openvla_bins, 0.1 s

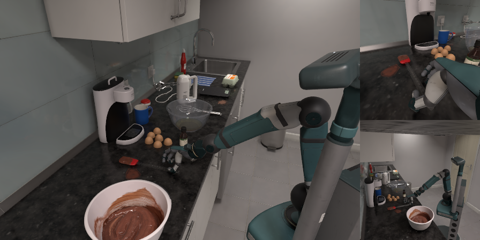R -63 199 1030, -62 78 7, -44 -42 79, 29, tips 16 17 107, 16 77 108, 6 43 74. Camera 675, 1 -88 -47

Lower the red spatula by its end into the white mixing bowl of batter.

129 129 128 129 127 126 75 128 128 128 128 128 128 128 128 128
